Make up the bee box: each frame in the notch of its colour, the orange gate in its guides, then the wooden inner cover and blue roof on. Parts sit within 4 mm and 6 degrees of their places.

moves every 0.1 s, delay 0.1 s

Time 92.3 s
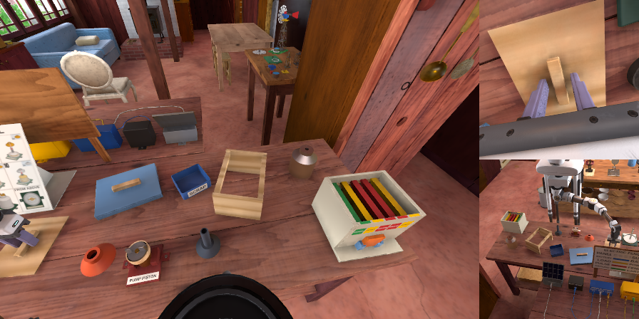C544 R339648310501600500400501491030e406583252

hold
R500500500500500500494
hold
R500500500500500500494
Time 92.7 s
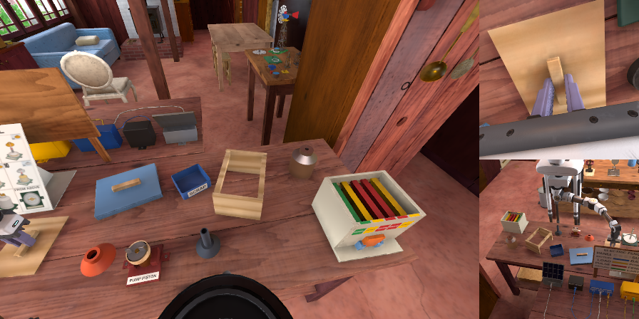C544 R339648310501600500400501492018e406583252

hold
hold
hold
R500489500500500500494
R500476500
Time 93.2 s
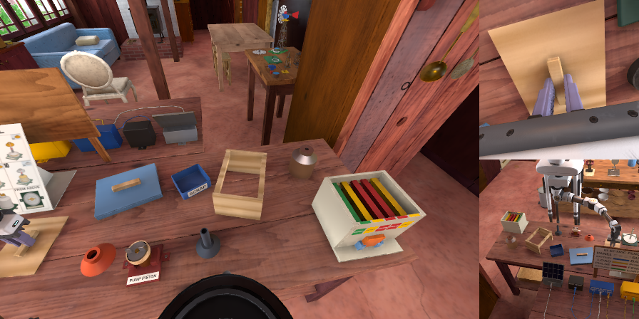C544 R339648310501600500400501492016e406583252

R501461500
R502451501
R505446504e501471501
R511447509500502500500e502471501
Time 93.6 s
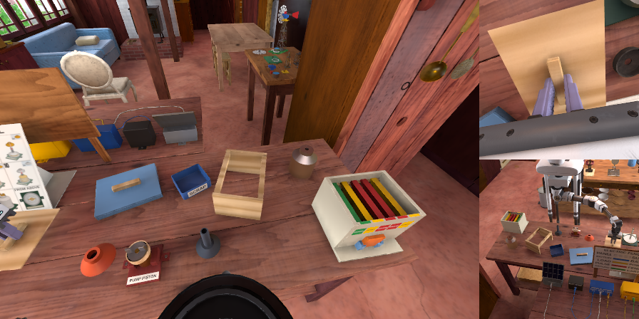C544 R339632310501600500400501491016e405577251

R519450514500505500500e502474501
R526456519500507499500e504478500
R534466524500508499500
R541476527500509500500
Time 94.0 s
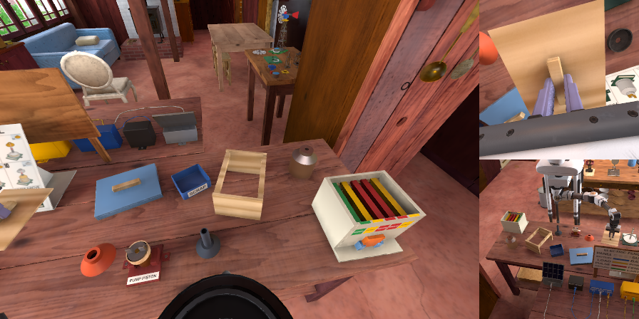C544 R346611316501600500400501498016e406565251

R545486529500509500500
R547494528500509499500e501495501
R549499528500510499500e501496502
R551500526500510499500e500499504
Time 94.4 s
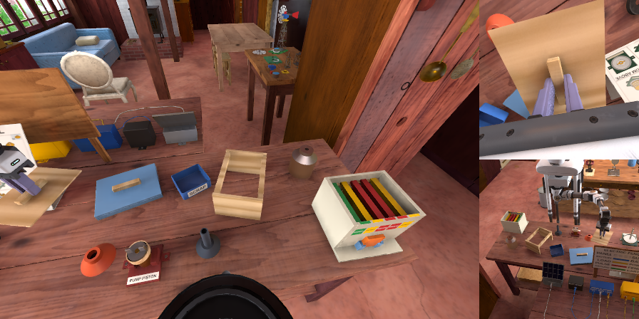C544 R365604328500600500401501511016e407562251

R552500525500509499500e500500506
R552500524500509499500e501499507
R552500522500510500500e501499510
R552500520500510500500e501499511
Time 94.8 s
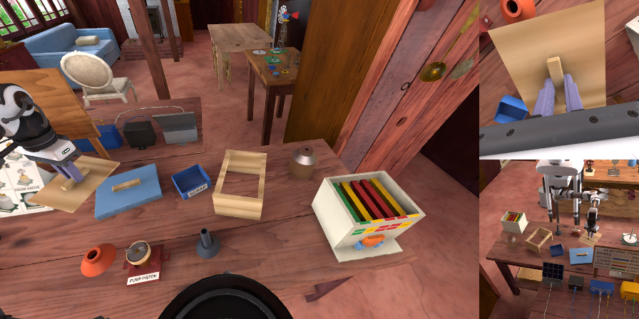C544 R388604339501600499403501526016e407561253

R553500519500509499500e501499514
R554500518500509499500e501500516
R555500517500510500500e502499517
R555500515500510500500e503498519
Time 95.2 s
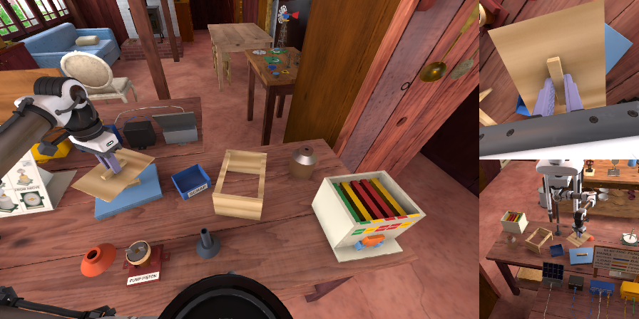C544 R411604347500600499408501539016e408561259

R555500513500509499500e504497520
R555500512500509499500e505497522
R555500510500510500500e506497524
R556500509500510500500e507497526
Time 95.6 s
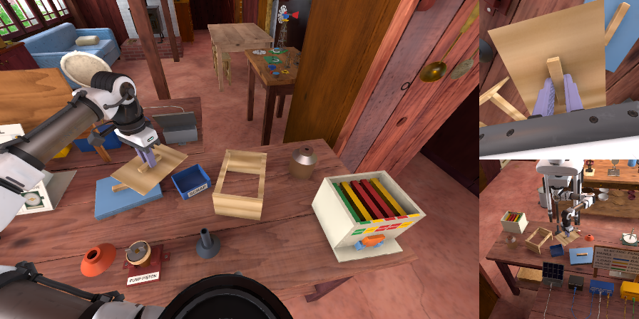C544 R435604352500600499415501552016e410559268

R556500508500509499500e508497526
R556500507500509499500e510497528
R556499505500510500500e512497530
R557499503500510500500e514496531
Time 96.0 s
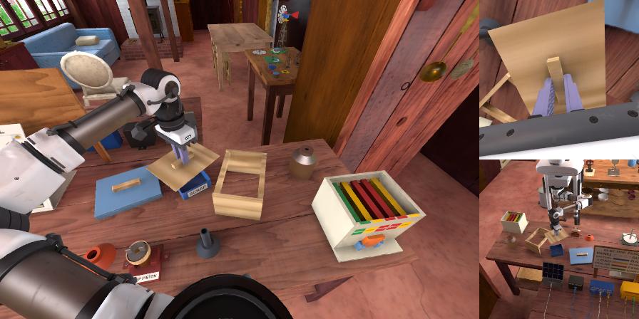C544 R459604356500600499423501564016e414558280

R557500501500509499500e516495531
R556500500500509499500e519495532
R556500499500510500500e521496533
R557500498500510500500e523496533
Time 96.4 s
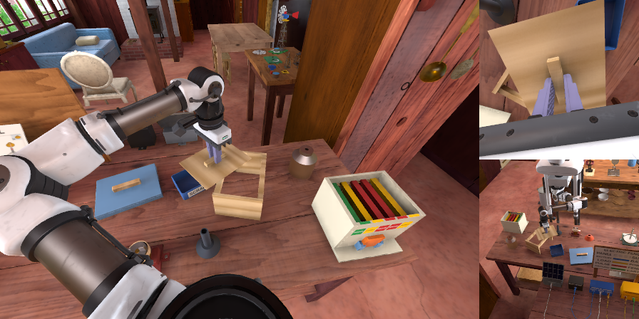C544 R484604356500600499433501574016e421556294

R557500496500509500500e526495533
R556500494500509500500e528496532
R556500493500510499500e531495531
R556500492500510499500e534495530
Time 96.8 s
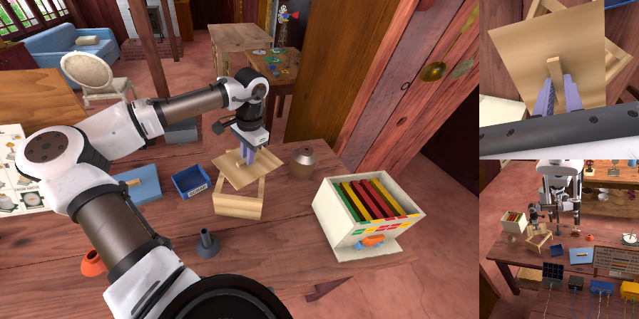C544 R508604354499600499444500583016e433554308

R556499491500510500500e536496529
R555499489500509500500e537497527
R555500487500509499500e540496525
R555500486500509499500e542496523
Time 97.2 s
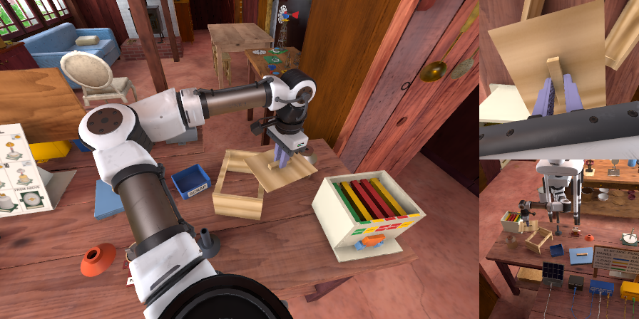C544 R532603350499600499457501590016e449551321

R555500485500510500500e544497521
R554500484501510500500e546498518
R553499482501509499500e547498515
R553499480500509499500e548499513
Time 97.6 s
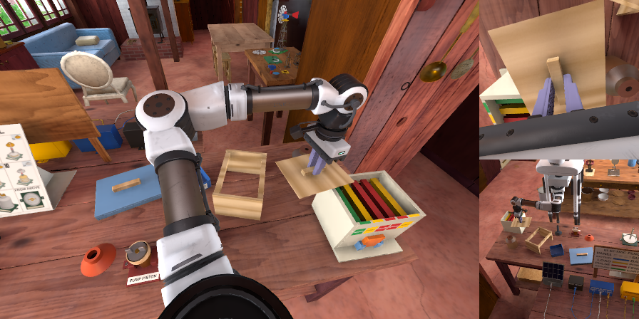C544 R556604344499600499471500596016e468550330

R552500479500509500500e549499510
R551500478500508500500e549500507
R545500480500505499500e543499503
R537500482500503499500
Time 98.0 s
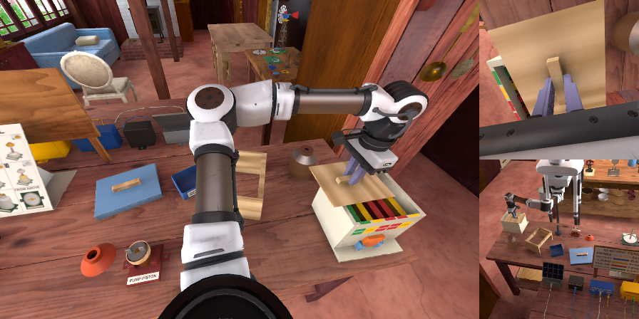C544 R579604335499600500483500599016e490550334

R525499487
R515499492
R507500497
hold
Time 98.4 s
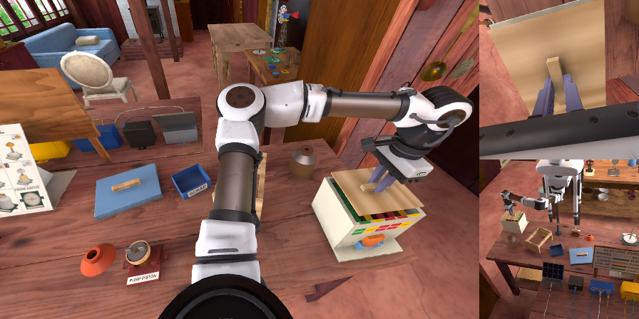C544 R591603329499600500486500599016e502549334

hold
hold
R499505500
R499511499
